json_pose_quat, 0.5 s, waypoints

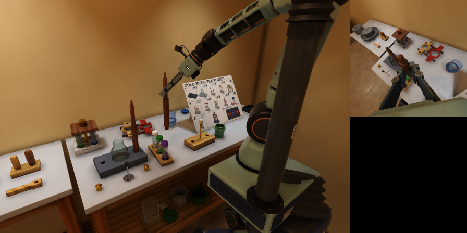R 436 121 1044, 48 49 -73, 72 -69 0, 16. Base. Camera -260 537 1278, 76 -51 -40, -56 -83 -1
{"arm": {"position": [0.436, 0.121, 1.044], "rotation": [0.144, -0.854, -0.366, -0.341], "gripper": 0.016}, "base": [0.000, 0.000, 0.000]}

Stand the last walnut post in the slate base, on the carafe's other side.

{"arm": {"position": [0.416, 0.315, 1.033], "rotation": [0.162, -0.837, -0.397, -0.338], "gripper": 0.000}}
